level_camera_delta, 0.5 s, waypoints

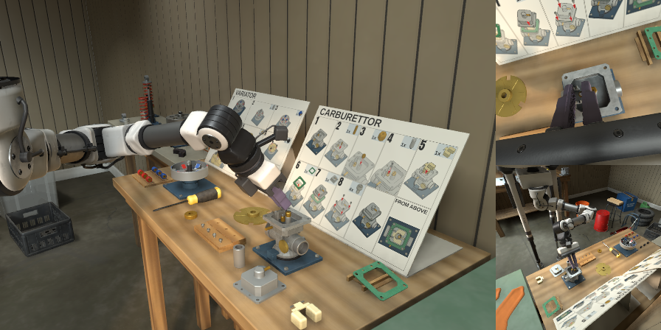R 61 338 769, 52 80 31, 51 0 -86, 10. Base. Camera 462, -1 32 95, 100 3 0

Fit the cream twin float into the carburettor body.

R510480410494576533555 B500500500
